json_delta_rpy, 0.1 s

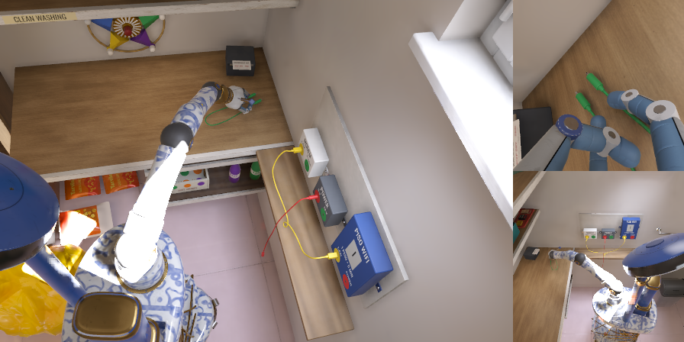R 767 -318 906, 46 -58 -67, -41 53 -74, 29, tips 0 29 102, 17 10 147, -17 9 146. Base. Camera -361 -219 2236, 51 -9 -85, 2 -99 11

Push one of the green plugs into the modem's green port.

{"arm": {"position": {"x": 4.6, "y": -6.0, "z": -4.1}, "rotation": {"roll": 0.5, "pitch": 0.1, "yaw": 0.0}}}
